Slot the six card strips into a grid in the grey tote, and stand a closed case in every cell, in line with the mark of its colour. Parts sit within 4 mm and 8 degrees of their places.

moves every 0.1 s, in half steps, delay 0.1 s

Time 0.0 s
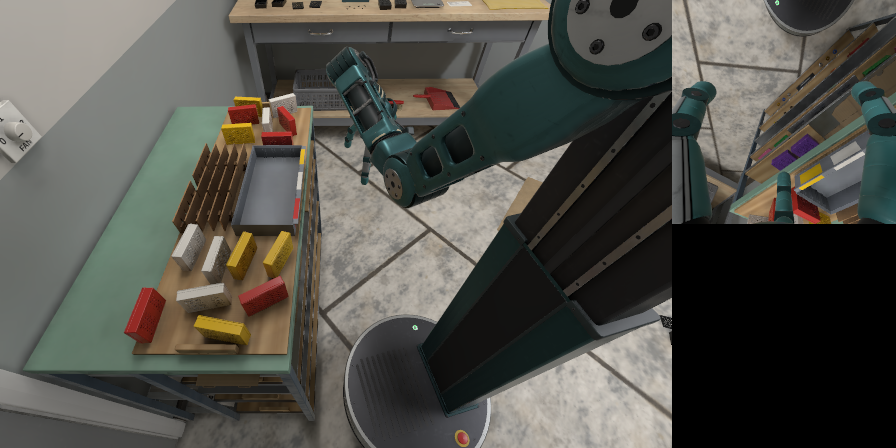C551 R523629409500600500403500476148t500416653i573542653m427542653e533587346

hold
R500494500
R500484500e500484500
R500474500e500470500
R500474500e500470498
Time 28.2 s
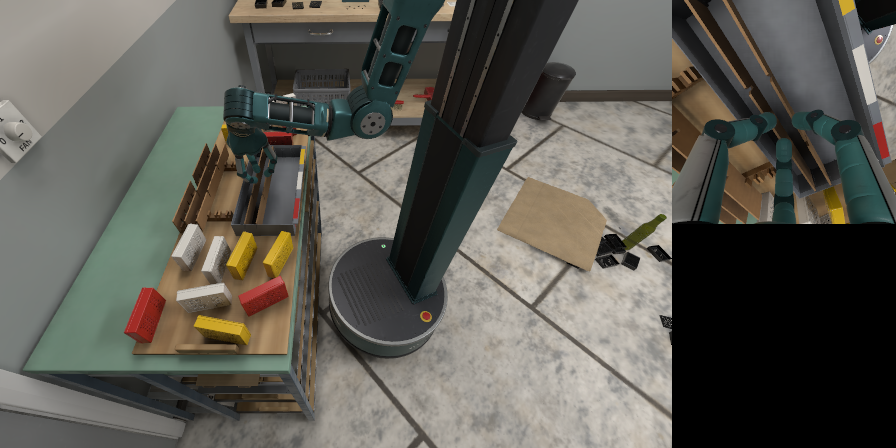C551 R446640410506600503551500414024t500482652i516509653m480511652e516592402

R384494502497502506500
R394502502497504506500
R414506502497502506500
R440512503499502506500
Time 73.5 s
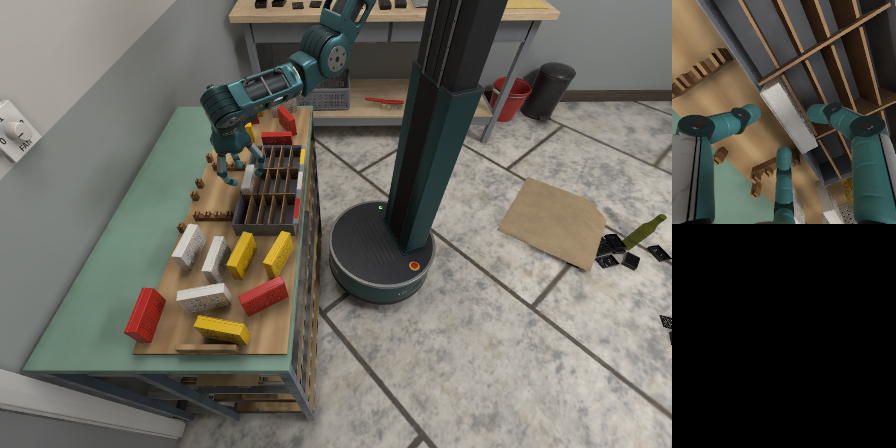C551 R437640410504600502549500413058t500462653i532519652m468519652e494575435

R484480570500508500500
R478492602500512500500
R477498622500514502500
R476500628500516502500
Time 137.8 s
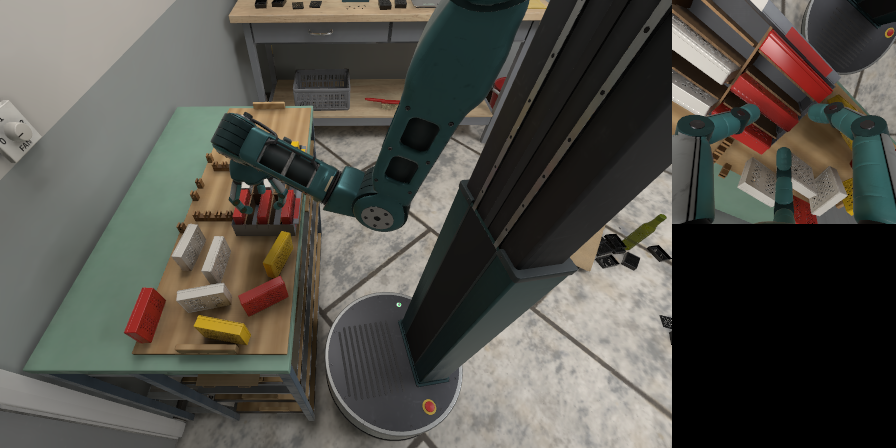C551 R457635374500600501517501402059t500462653i533519652m468519652e521594338

R530516406
R521518433
R512520458
R506514481
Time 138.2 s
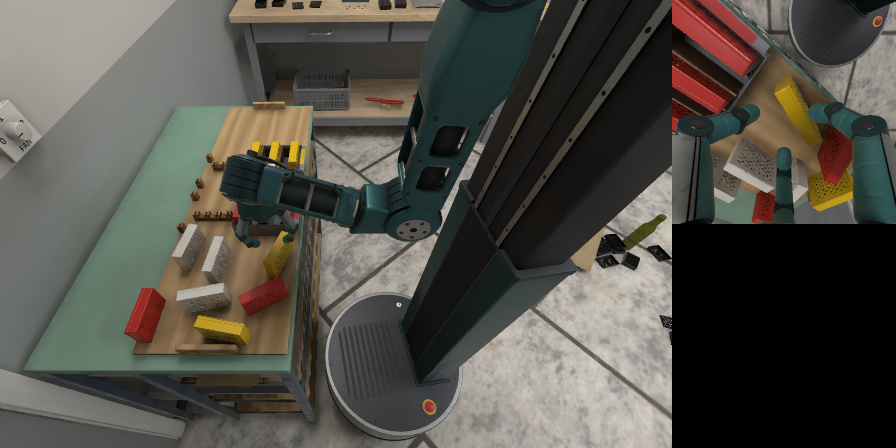C551 R463638354500600501516501401059t500462653i533519652m468519652e530595335

R501506494
hold
hold
R500518500t500503500i498499500m502499500
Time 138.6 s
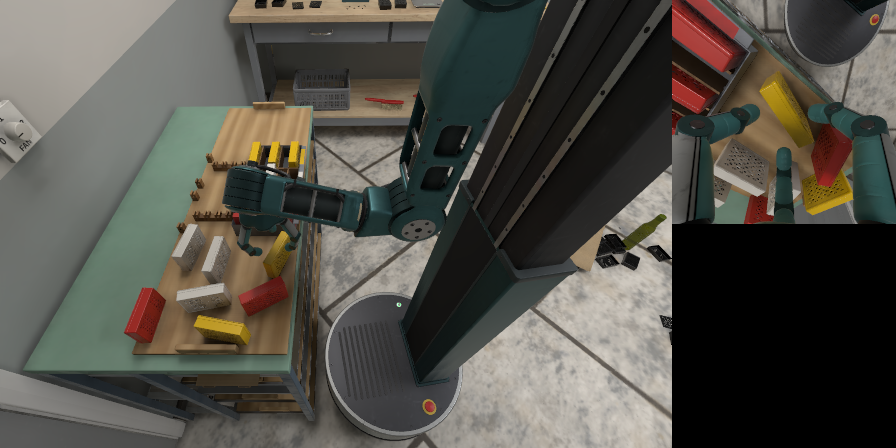C551 R464640351500600500516500401059t500462653i533519652m468519652e531595335

R500536498t500509500i493496500m507496500
R502528498t500512500i490494500m510494500
R500510500500498502500t500512500i490494500m510494500
Rt500512500i490494500m510494500
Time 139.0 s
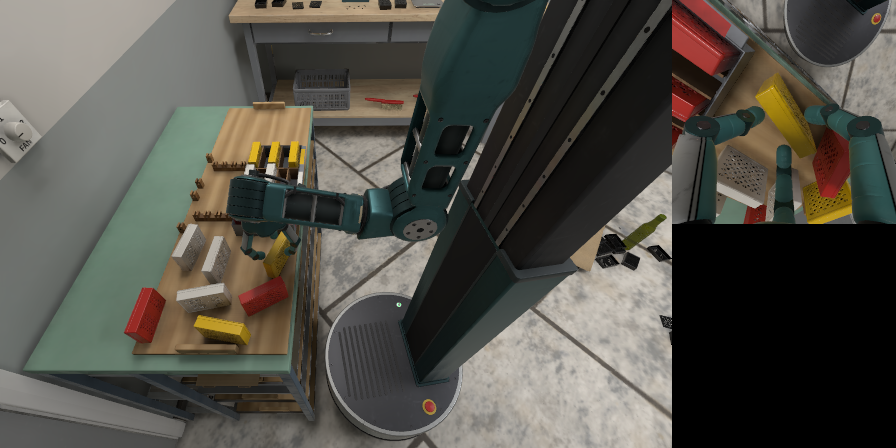C551 R464644351501600500516500401046t500470653i528516652m473516652e532595335

Rt500505500i494497500m504498500
Rt500500499i501500500m504498500
R500498498t500503499i497498499m502499499
R500488500t500507498i492495497m506496498
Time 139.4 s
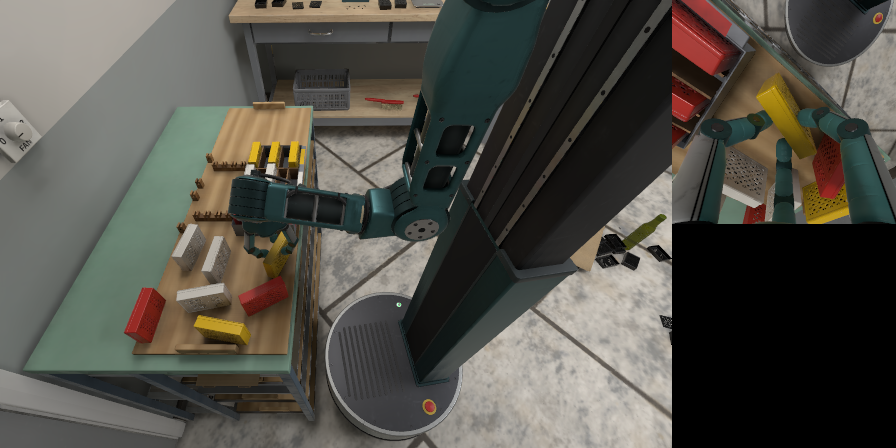C551 R464644351500600500517500401031t500478653i522513653m480512653e533595335

R500472500m506497497
R500448500
R499428504t500503499
R493416527
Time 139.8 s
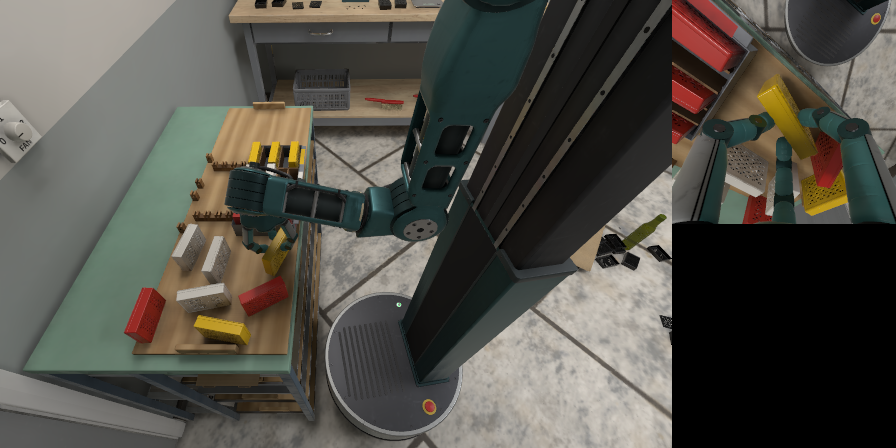C551 R464638351500600500517500401027t500481652i522513653m483510652e532595335

R487414559500502498500m503499499
R478438592
R474464615498498498500
R472482627498494498500
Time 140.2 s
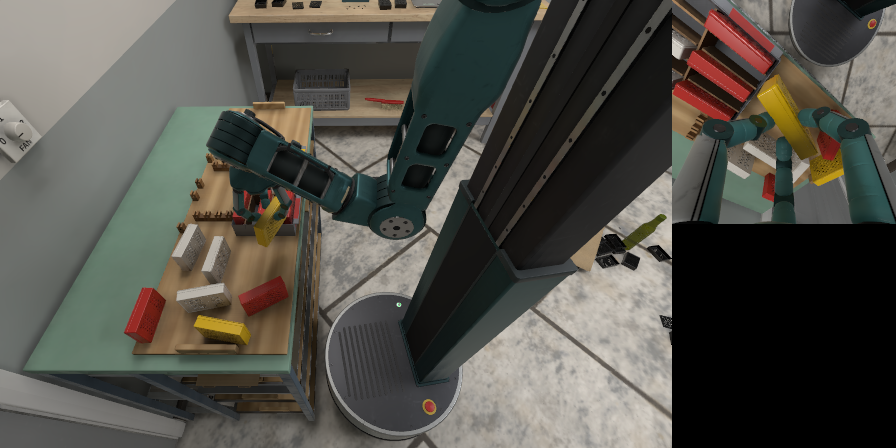C551 R462622362500600500516500401027t500481652i523513653m483510651e523594336

R471488629500490498500m503500499
R471492629502486498500m503500499
R469496629502484500500m503500499
R469502629502482500500m503500499
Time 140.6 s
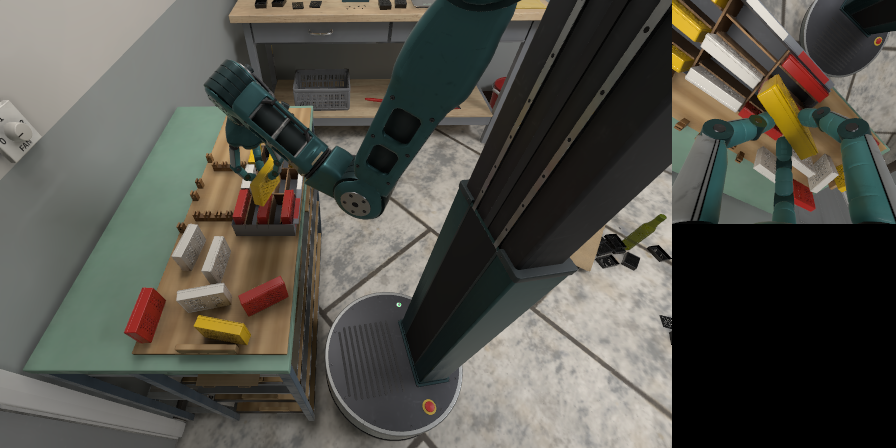C551 R456619389502600499523498403027t500481652i523513653m483510651e511591346

R470506627502480500500m503500499
R470510627502478500500i491496496m503501499
R470512623502476500500m503501499
R476516601502478500500m503500499
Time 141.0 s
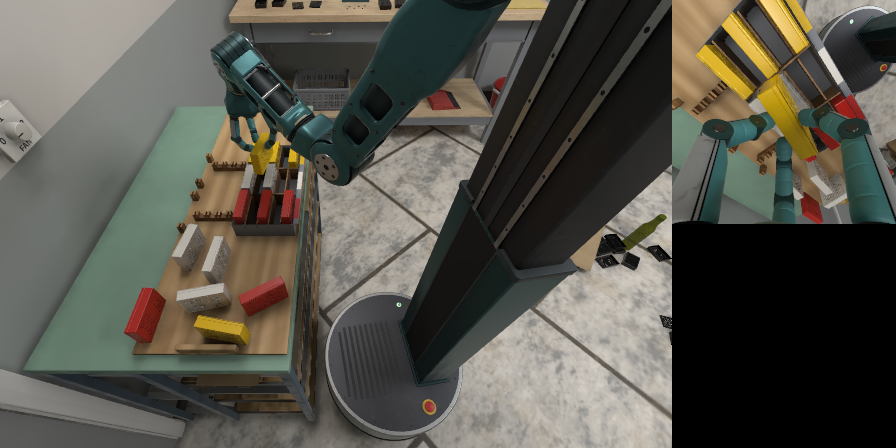C551 R450620417503600499536498407027t500481652i522513653m483510651e502584361

R481520578502482500500m503500500
R487522546502488502500i491496497m503500500
R492520523502494502500t500503498i491496497m503500499
R497514506i491496497m504500499
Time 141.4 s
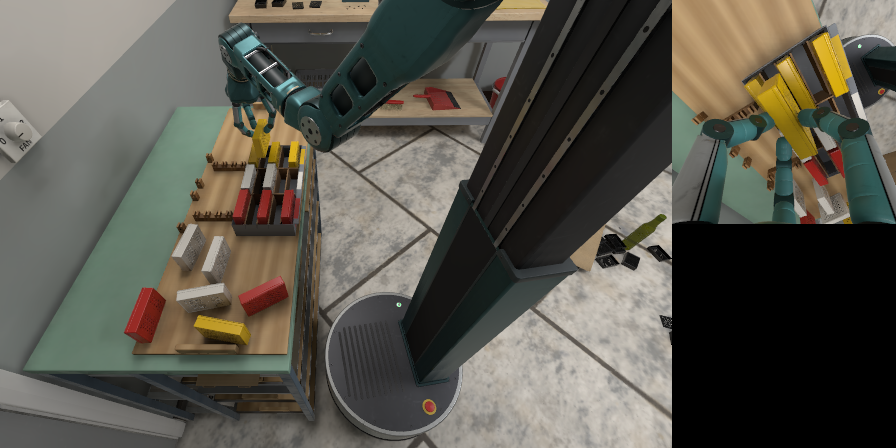C551 R446623435504600499548498412027t500481652i522513653m482510652e497577372

Ri491496497m504500499
Ri491496497m503501499
Ri491496497m503501499
R498502500i491496497m503501499
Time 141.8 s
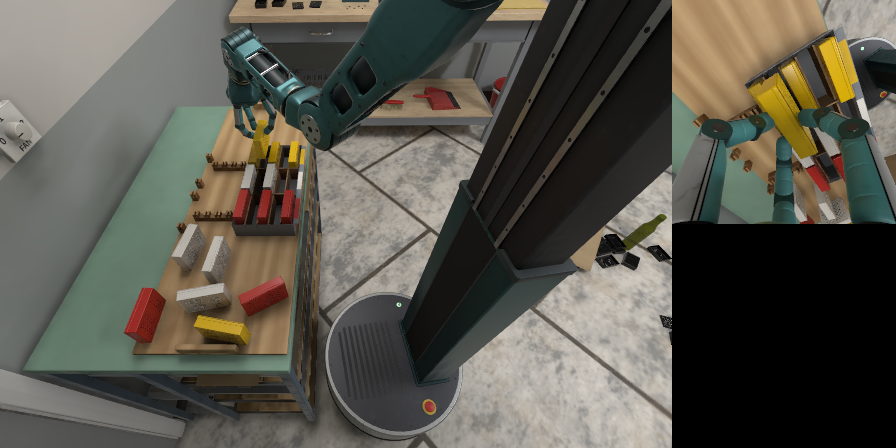C551 R446625435503600500549498413027t500481652i522513653m483510652e497577373

R498510502498500502500i491496496m503501499
R498518502494500501500i491496496m503501499
R500526502i491496496m503501499
R500530502i491496497m503500499
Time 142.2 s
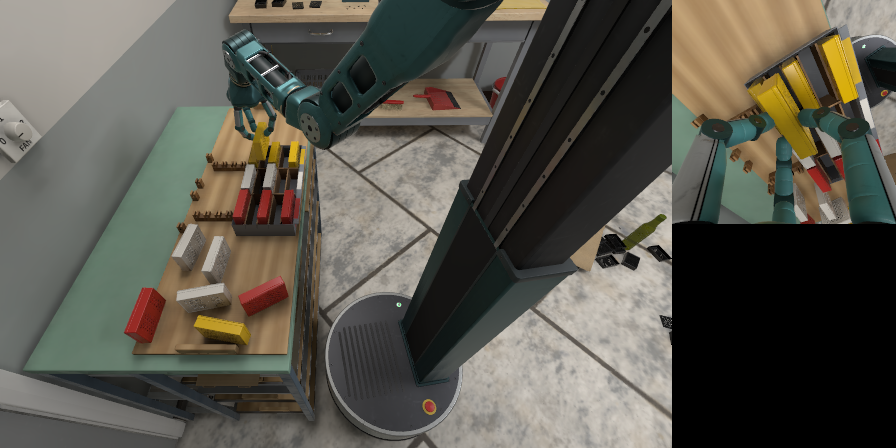C551 R445627436503600498549497413027t500481652i522513653m482510652e497576373

R500530500i491496497m503500499
R500526500t500503499i491496497m503501499
R502528498i491496497m503501499
R502532498i491496496m503501499
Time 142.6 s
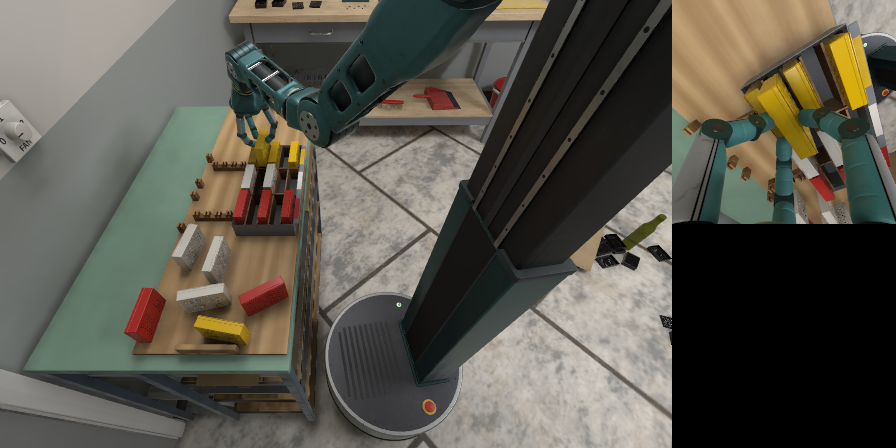C551 R445633436503600497549496413027t500481652i522513653m482510652e497576374

R500530500i491496496m503501499
R500522500i491496496m503501499
R500512500i491496497m503500499
Ri491496497m503500499
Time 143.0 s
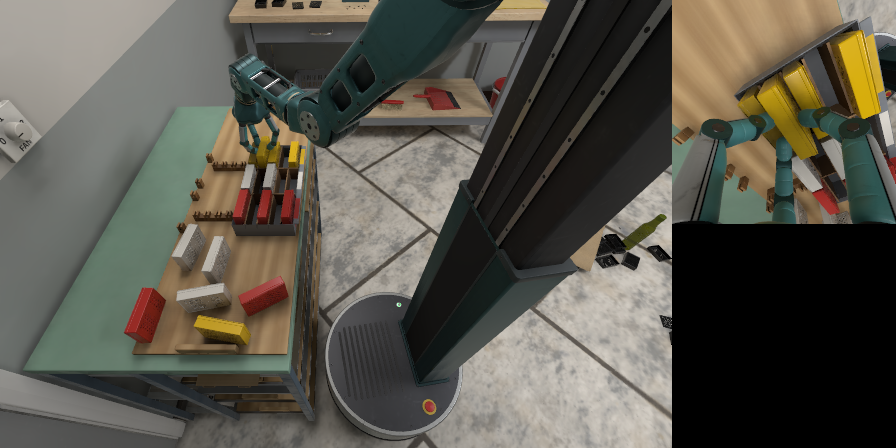C551 R445639436503600497549496413027t500481652i522513652m482510651e497576374

Ri491496497m504500499
Ri490496497m504501500
Rt500502500i493497498m503500500
R498500500t500501500i498499499m501500500
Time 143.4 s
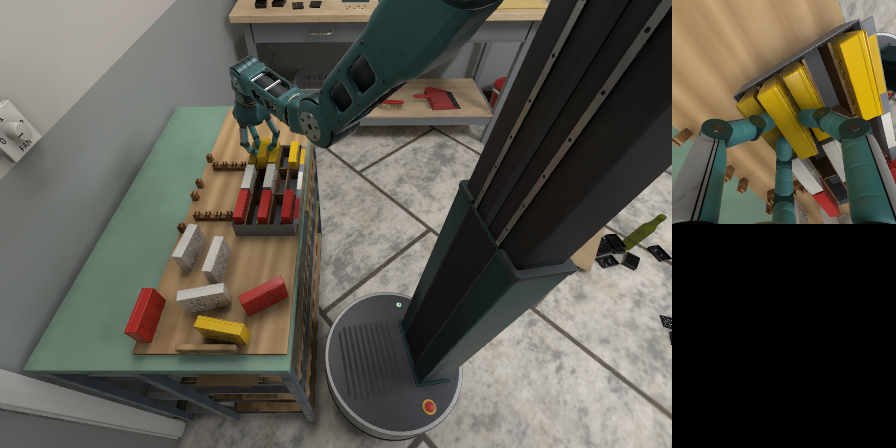C551 R445640436503600497549496413027t500481652i522513653m482510652e497576374

Rt500499500i501500500m499500500
R498500500t500498500i501501500
R498498500t500497500i501501500m498501500
R498488500t500497500i502501500m497502500
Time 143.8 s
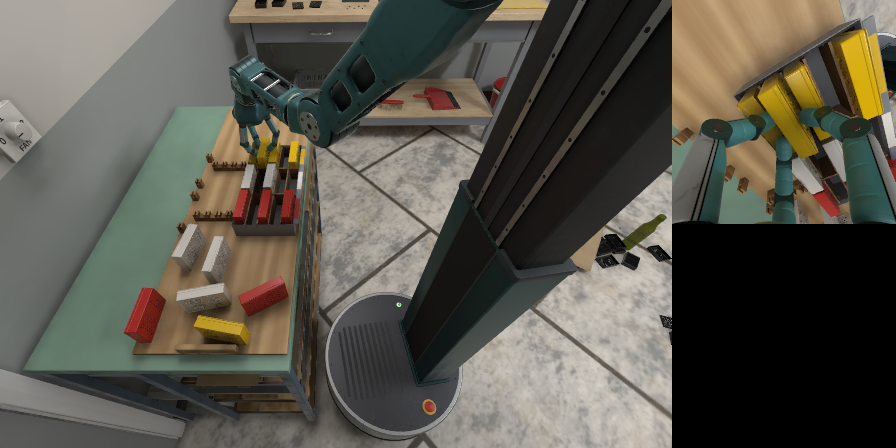C551 R445640436503600497549496413029t500480652i524514653m482510652e497576374

R500476498t500493500i505503500m494503500
R503470484500498500500t500487500i509505499m489506500
R507472465500496500500t500484500i511506499m487508500
R509482432500490500500i507504499
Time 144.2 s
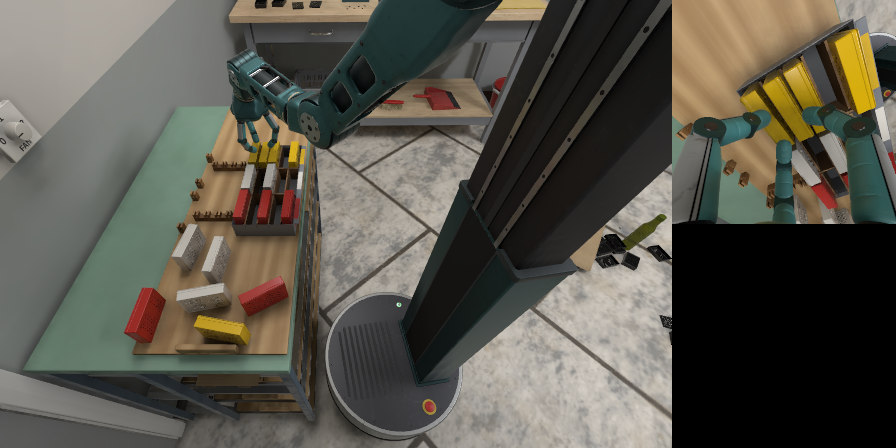C551 R445636435503600497549496413042t500472652i528516653m476514652e498577372

R513492401500486500500i503501500
R517500381500484500500
R518500375500482500500
R516502373500480500500
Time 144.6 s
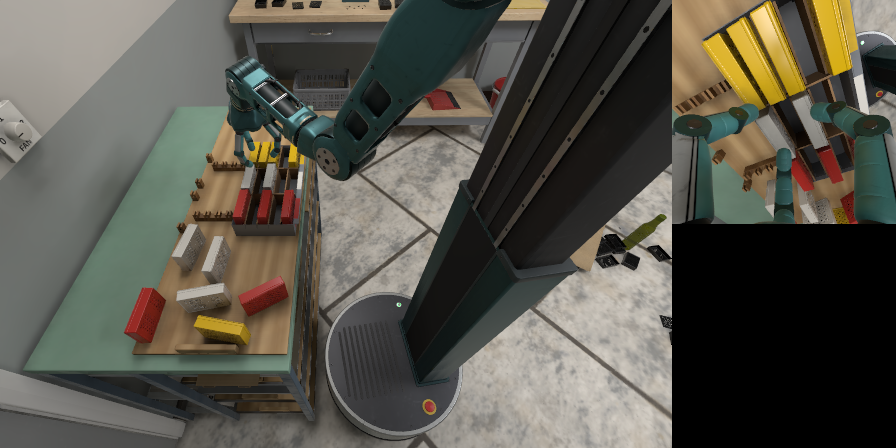C551 R447633416502600499557498418063t500461652i535520652m466519652e505586359

R516502373500478500500
R518504373498474500500
R518504373498472502500
R516506373498470502500
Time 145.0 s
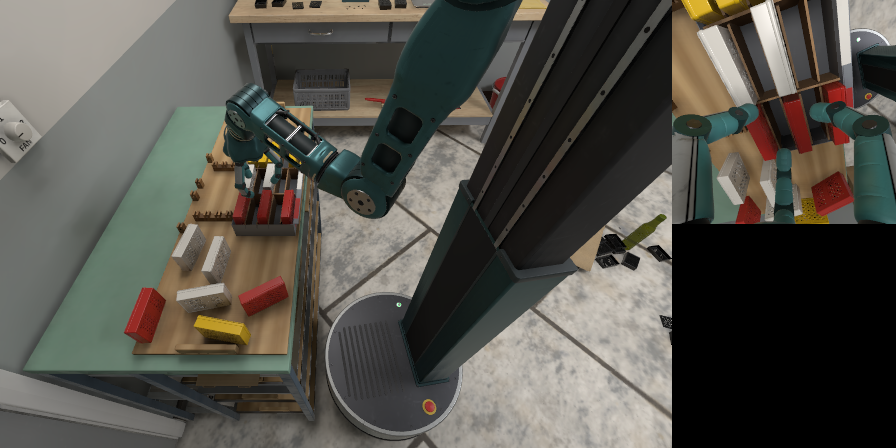C551 R451633389502600500570499428063t500461652i535520652m466520652e517593344

R516506373498466500500
R516506373498462500500
R516508373498462502500
R516510373498458502500
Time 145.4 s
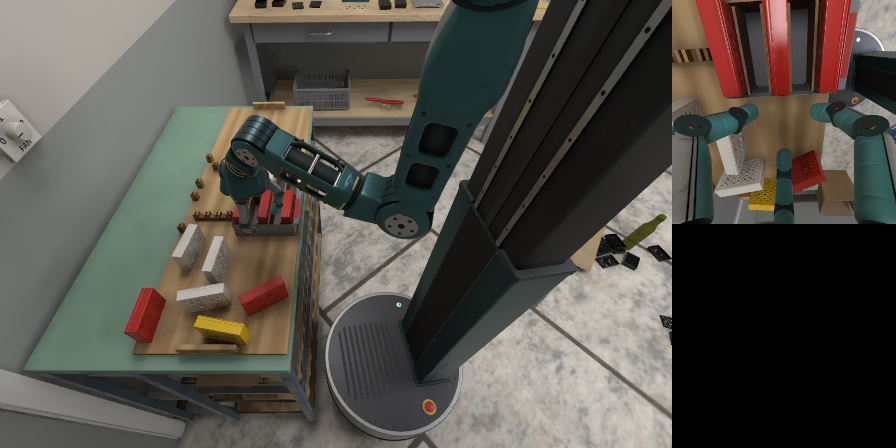C551 R455634362502600500585499447063t500461652i535520652m466520652e530595336

R516512377498456502500
R515514391498460502500
R511514409498466502500
R509516432498476500500
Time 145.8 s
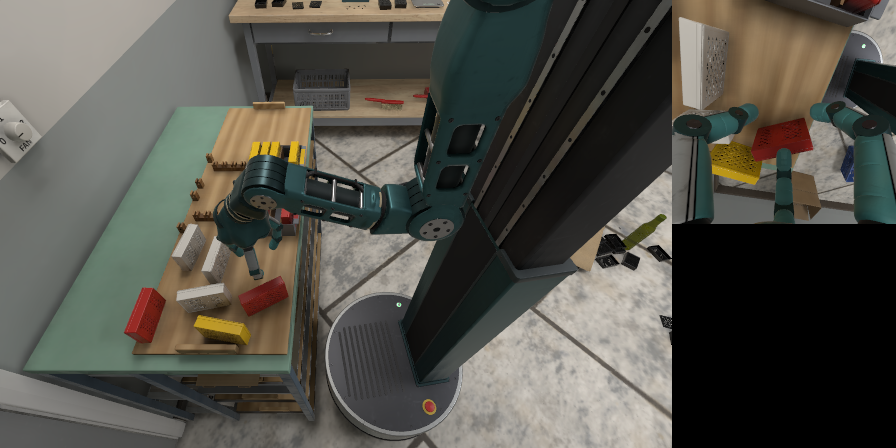C551 R458636337500600501597500475063t500461652i535520652m466520652e539594335

R504518456498484500500
R502512478
R501506494
hold
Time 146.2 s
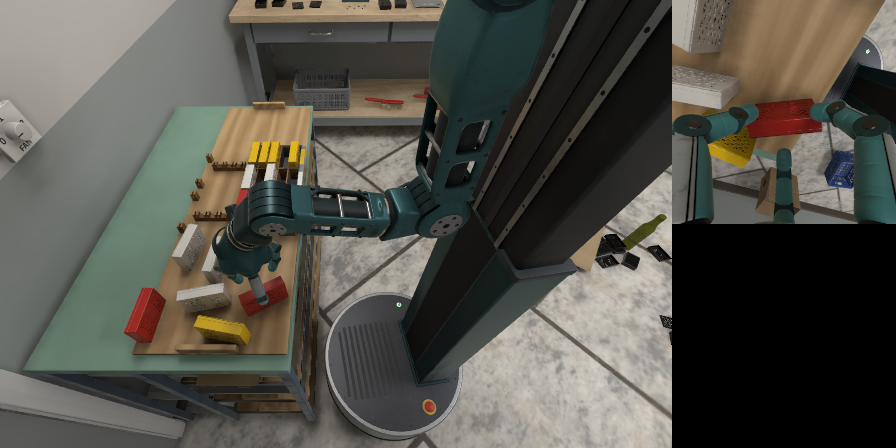C551 R460639326500600501599500488063t500461652i535520652m466520652e541594336

hold
R498518500t500502500i498499500m502499500
R498536500t500507500i493496500m507496500
R500528500t500511500i490494500m510494500
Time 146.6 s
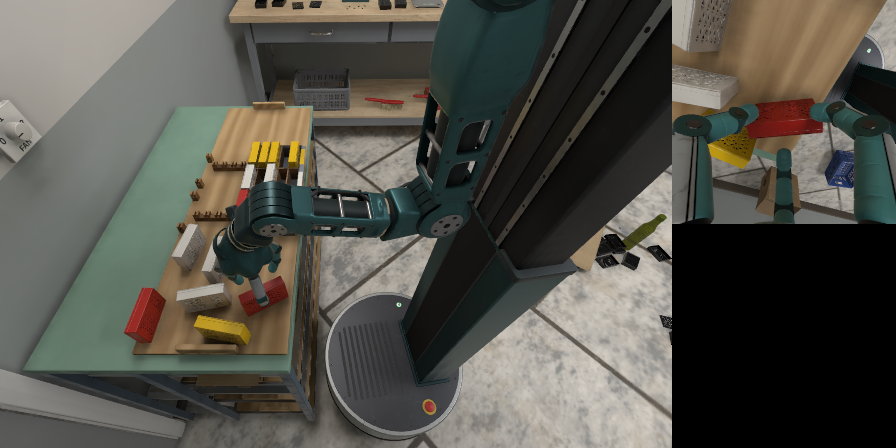C551 R459641326500600500599500488062t500461652i534520652m466519652e541594336

Rt500511500i490494500m510494500
Rt500511500i490494500m510494500
Rt500511500i490494500m510494500
Rt500501500i496498499m503498499
